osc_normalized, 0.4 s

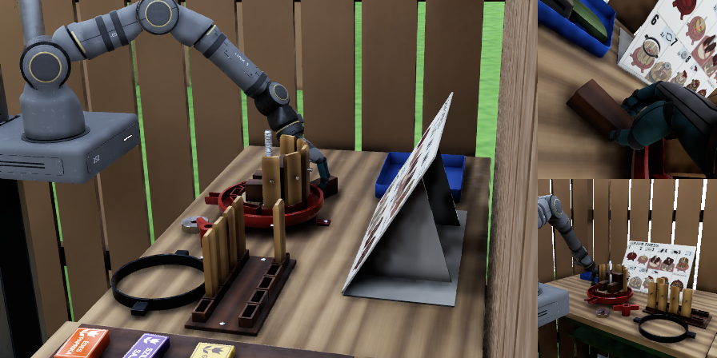R 608 148 37, 0 0 -100, 89 -46 0, 25, tips 13 20 104, 21 58 105, 5 58 105. Base. Camera 984 -1471 670, -27 90 -35, 96 27 -4

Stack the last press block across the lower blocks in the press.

[-0.107, 0.035, 0.357, -0.041, 0.044, 0.028, 0.73, 0.000, 0.000, 0.000, 0.000, 0.000, 0.000, 0.000, 0.000, 0.000, 0.000, 0.000, 0.000]
